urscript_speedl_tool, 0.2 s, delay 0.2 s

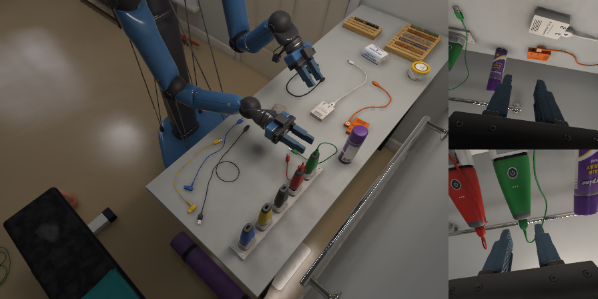R 214 753 519, 73 1 -69, 69 1 73, 36. L 278 728 769, 55 65 -53, 69 0 72, 36. Camera 900, -4 83 56, 100 4 0

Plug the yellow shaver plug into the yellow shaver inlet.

speedl(in_tool([0.013, -0.081, -0.063, -0.11, 0.31, -0.30]), a=5) # right
rq_move(158) # right
speedl(in_tool([0.000, 0.000, 0.000, 0.00, 0.00, 0.00]), a=5) # left
rq_move(158) # left
